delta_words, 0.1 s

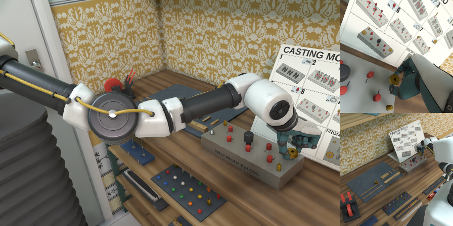R 270 455 560, 5 100 3, 89 -5 46, 14, tips 15 27 124, 15 69 126, 6 44 67, -10 41 60, -21 41 54. Base. Camera 522, -5 48 87, 99 10 0

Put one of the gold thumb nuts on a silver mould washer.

R down 1 open 4t492498500i507502500m500500502r500500503l500500502 B500500500
